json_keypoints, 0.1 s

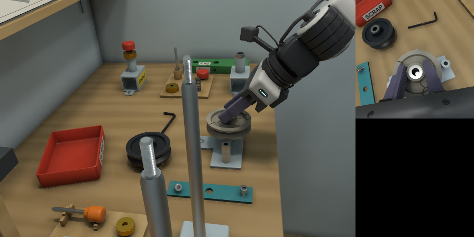R 731 119 85, 67 17 -72, 24 -97 0, 31. Base. Camera 458 613 421, 54 -66 -52, -80 -59 -8
{"arm": {"points": [650.7, 98.3, 171.8, 724.7, 143.2, 85.0, 737.0, 93.8, 84.8]}, "base": [0.0, 0.0, 0.000]}

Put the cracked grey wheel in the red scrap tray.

{"arm": {"points": [659.5, 104.7, 202.5, 737.1, 135.1, 115.6, 742.1, 115.7, 115.6]}, "base": [0.2, 0.0, 0.000]}
